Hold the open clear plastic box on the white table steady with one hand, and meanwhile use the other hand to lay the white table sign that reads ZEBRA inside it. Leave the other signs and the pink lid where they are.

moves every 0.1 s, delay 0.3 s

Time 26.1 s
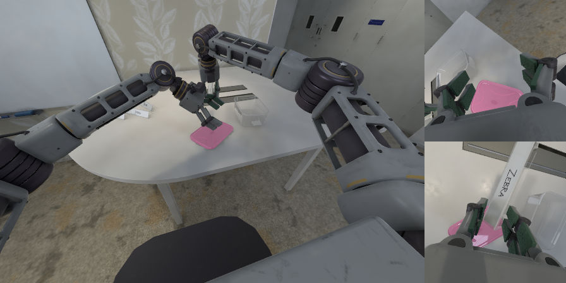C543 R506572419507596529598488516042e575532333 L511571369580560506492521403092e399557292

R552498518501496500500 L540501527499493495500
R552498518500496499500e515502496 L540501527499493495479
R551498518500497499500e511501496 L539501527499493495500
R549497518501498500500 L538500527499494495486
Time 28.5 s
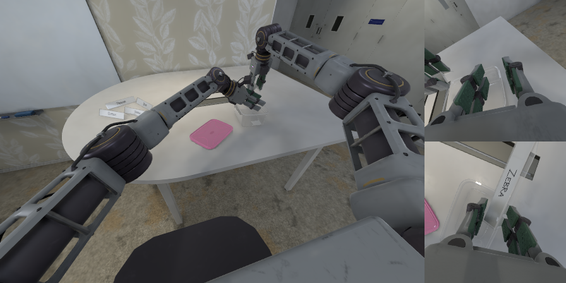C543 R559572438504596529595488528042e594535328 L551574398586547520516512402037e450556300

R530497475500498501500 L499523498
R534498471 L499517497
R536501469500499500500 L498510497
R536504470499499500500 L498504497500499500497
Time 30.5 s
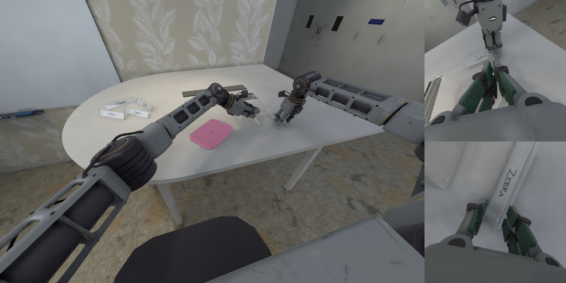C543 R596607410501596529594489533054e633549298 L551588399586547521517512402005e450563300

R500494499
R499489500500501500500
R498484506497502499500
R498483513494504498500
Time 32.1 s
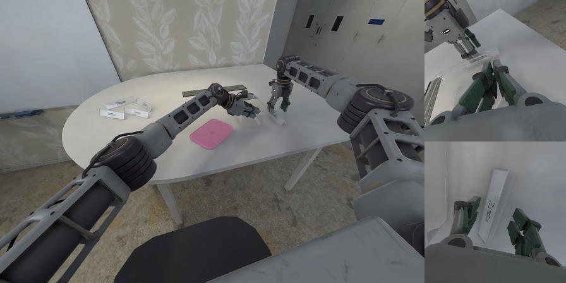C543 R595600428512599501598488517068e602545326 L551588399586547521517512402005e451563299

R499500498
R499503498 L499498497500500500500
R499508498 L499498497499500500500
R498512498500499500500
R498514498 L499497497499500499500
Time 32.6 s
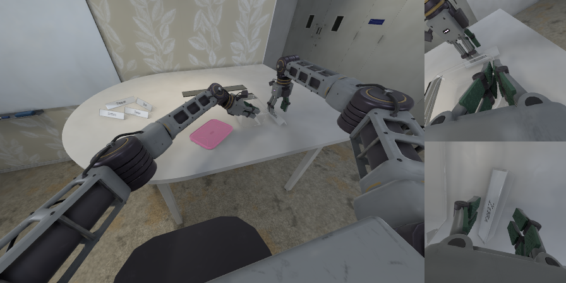C543 R594601428512599502598488517068e602545326 L551588399586547521517512402005e451563299

R498514498500499500497 L498497497498500499500
R499510498
R499506498 L498498497
R499503498501500500460 L499498497
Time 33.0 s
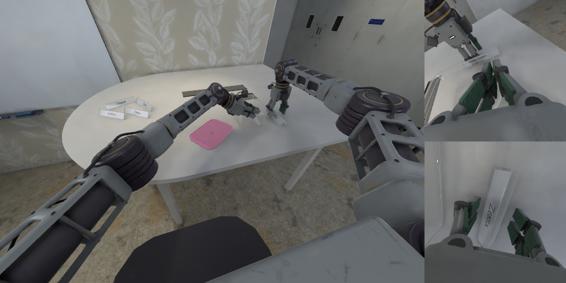C543 R594607428512599502598488518068e602548326 L551588399586547520517510402005e452562299

R500503498500500499460
R503503499500500499460
R502504499500500499490
R502504499500500499490
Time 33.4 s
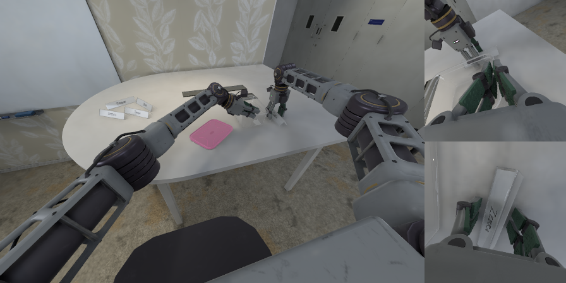C543 R593608428511599502598489519051e602548326 L551588400586547519517509402005e454562299

R501504498500500499490
hold
hold
hold
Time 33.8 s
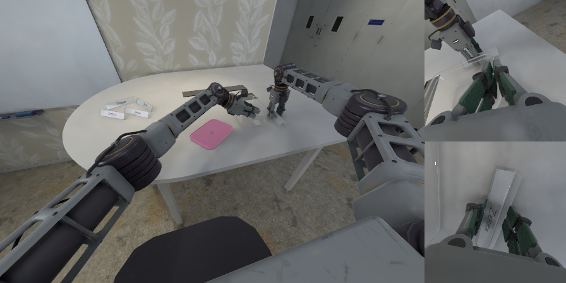C543 R594608429511599502598489519044e602548327 L551588400586547519517509402005e454562299

hold
R501496498
R501487498
R500468498
R497452498
R491444498500499500500
R482445498
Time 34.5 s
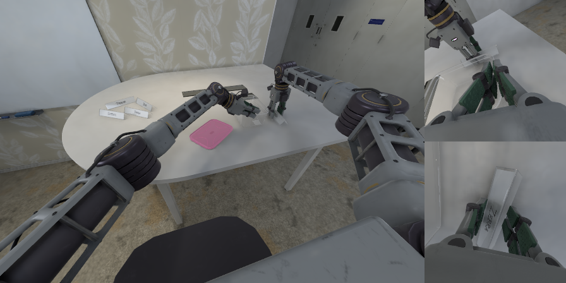C543 R594605428512599502597488519043e602547326 L551588400586547519517509402005e453562299

R471452499500498499500
R461462500500497499500
R451472500500496500500
R447482500500495500500
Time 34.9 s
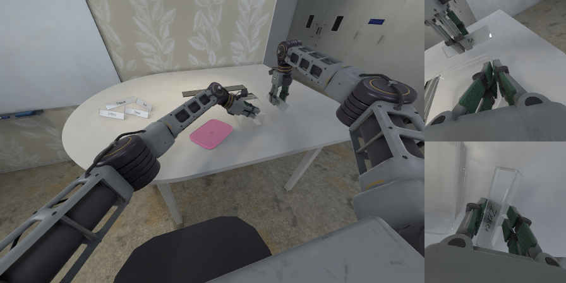C543 R587582428512599502597488520043e597538327 L551588400586547519517509402005e453562299

R448491500500495500500
R453496500500496500500
R466498499
R478498498500499500500
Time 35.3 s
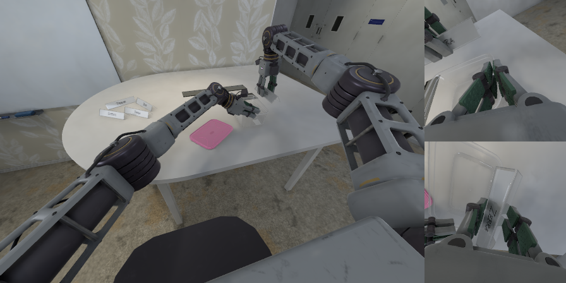C543 R569574429512599503596488526043e589535330 L551588400586547519517509402005e453562299

R491499498
hold
hold
R499498497
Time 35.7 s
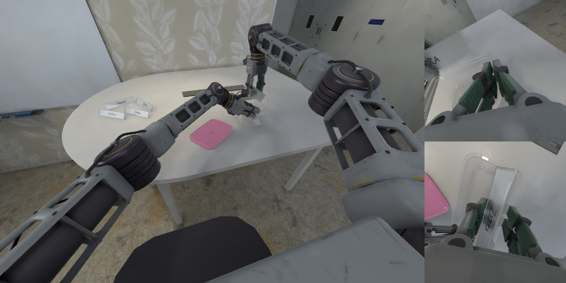C543 R556574430512599503595488529043e580534333 L551588400586547519517509402005e454562299

R499498497
R501502498500499500500
R503507498
R503516497
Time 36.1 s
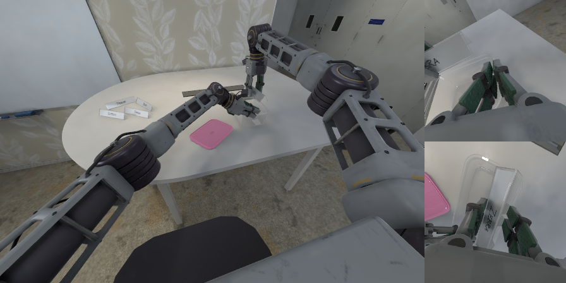C543 R556574430512599503595488529043e580534333 L551588400586547519517509402005e453562299

R501522496e504508499
R497527495
R494526495501502500500
R493528495501504500500
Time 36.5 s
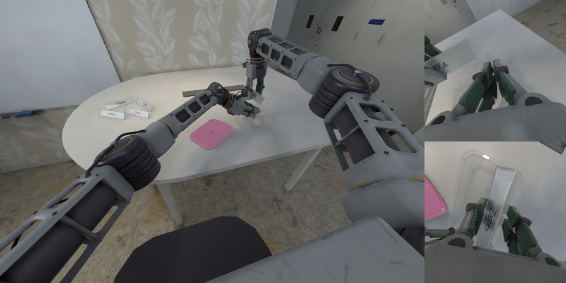C543 R557581430512599503595488530043e583536332 L551588400586547519517509402005e454562299

R494529495500506500500
R495528496500507501500
R495526496500506500500
R496522497500505500500
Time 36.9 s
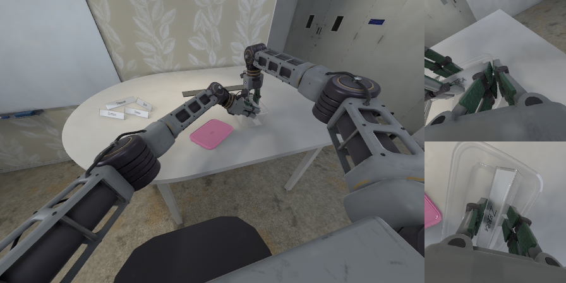C543 R555592429512599503596487526043e585540332 L551588400586547519517509402005e453562299

R497519497500503500500
R498514498
R499511498
R499505498
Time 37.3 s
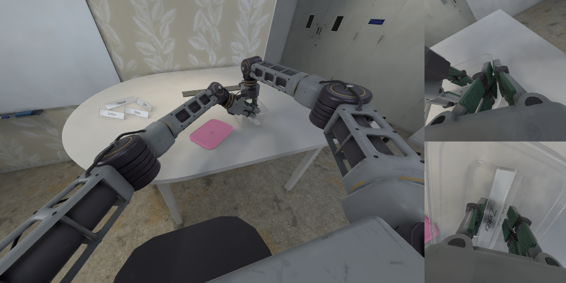C543 R554604428512599502598488518043e585545333 L551588400586547519517509402005e453562299

hold
hold
hold
R500499498500500500515
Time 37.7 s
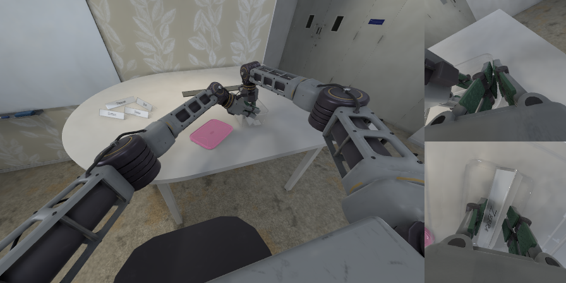C543 R553607429512599502598488517043e586547333 L551588400586547519517509402005e454562299

R500499498500500500513
hold
hold
R499496498
R499490498
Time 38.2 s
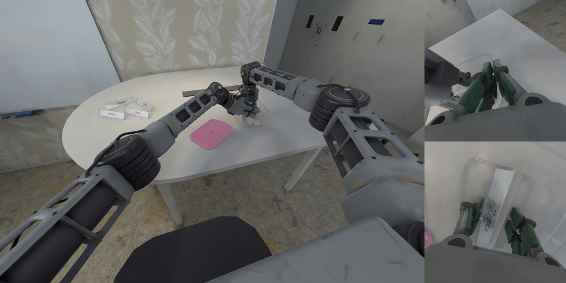C543 R554607429512599502598488517056e586547333 L551588400586547519517509402005e453562299

R499479498
R500466498
R500455498
R499448498
R499445498 L498498496500500500509
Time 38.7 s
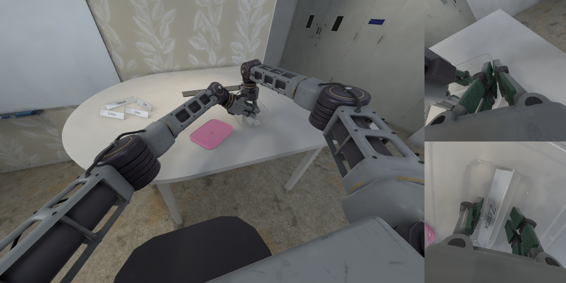C543 R554602428512599502598488517057e586544332 L551588400586547519517509402005e453562299

R499445498
R499454498 L499498497500500500514
R499466498 L499498497500500499510
R500480498 L499495497500500499505
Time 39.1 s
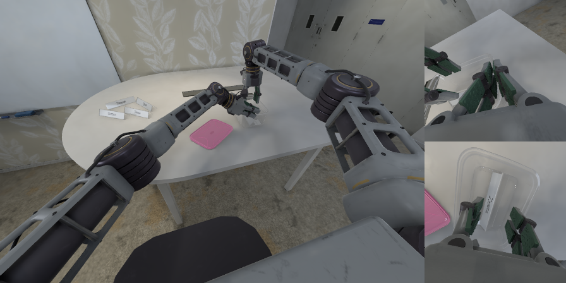C543 R554581429511599503598488517056e582535332 L551588400586547519517508402005e453562299

R500491498 L498492497
L497481495
R499498497 L494466493
L488458490501499500509
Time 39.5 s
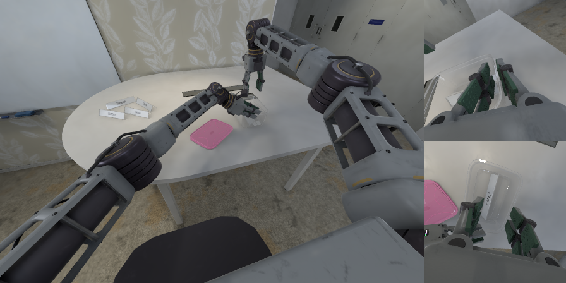C543 R554569429511599502598488517056e579532332 L551588400586547519517508402016e454562299

L483459485
L482467484500500500513
L487477489
L494489494
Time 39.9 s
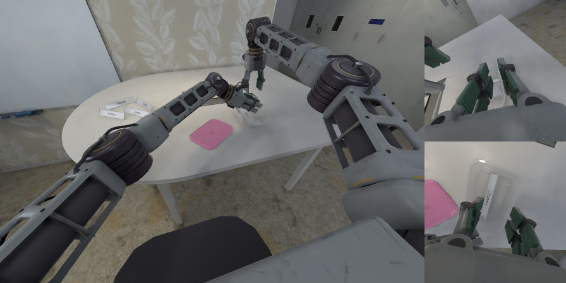C543 R554569428512599502598488517057e578531332 L549576398586547519517509402027e447558300

hold
hold
hold
hold
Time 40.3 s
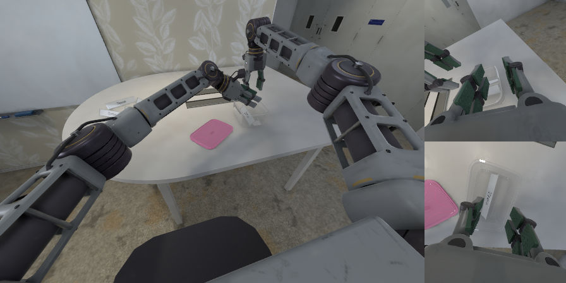C543 R554569429512599502598488517056e579531332 L544567394586547520517509402040e437555301

hold
hold
L499498498
R499498497 L499498499
